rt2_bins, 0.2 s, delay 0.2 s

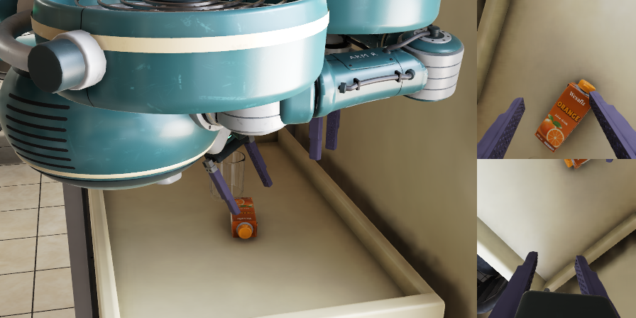R 325 -155 1227, 0 0 -100, 100 -4 0, 46. L 372 11 1083, 25 -33 -91, -91 24 -34, 80. Camera -660 -596 1631, 79 49 -37, 52 -85 0

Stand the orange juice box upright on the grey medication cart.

0 128 128 128 128 128 128 108 128 130 126 150 126 111 1
